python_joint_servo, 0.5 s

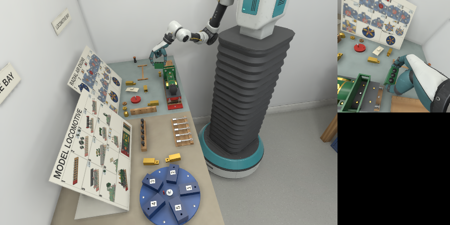R joints -6 24 123 2 -81 58, 416 -343 973, 18 18 -97, 73 -68 1, 53, tips 15 13 124, 23 81 125, 6 81 125, -10 42 56, -22 42 51. Torso joints 449. Base. Camera 989 597 1553, -40 -62 -67, -80 60 -8
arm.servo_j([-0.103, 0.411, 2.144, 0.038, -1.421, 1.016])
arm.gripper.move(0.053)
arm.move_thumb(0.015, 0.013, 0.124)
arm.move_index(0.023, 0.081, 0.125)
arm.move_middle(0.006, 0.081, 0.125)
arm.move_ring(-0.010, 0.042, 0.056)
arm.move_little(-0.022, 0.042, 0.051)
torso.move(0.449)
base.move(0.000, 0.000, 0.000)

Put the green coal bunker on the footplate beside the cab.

arm.servo_j([-0.184, 0.266, 2.240, 0.043, -1.383, 0.774])
arm.gripper.move(0.038)
arm.move_thumb(0.016, 0.035, 0.120)
arm.move_index(0.022, 0.069, 0.124)
arm.move_middle(0.006, 0.069, 0.122)
arm.move_ring(-0.011, 0.043, 0.056)
arm.move_little(-0.021, 0.042, 0.051)
